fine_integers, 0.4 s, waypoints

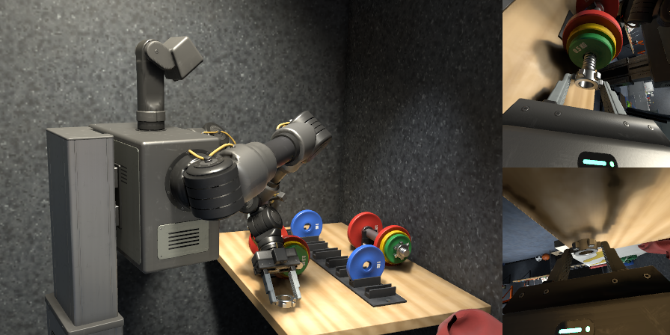R 335 -148 881, -16 -69 -71, 97 -23 0, 55. L 515 247 916, -56 -71 -42, -72 17 67, 55. Base. Camera -422 -1141 1436, 54 82 -18, 84 -54 2
33548,-14777,88085,19827,15757,-8197,5527,51514,24689,91586,15307,-12950,476,5526,0,0,0

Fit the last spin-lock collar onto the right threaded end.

36290,-13699,90387,24504,18068,-5248,4538,51474,24692,91650,15303,-12952,485,4564,-1,0,-1
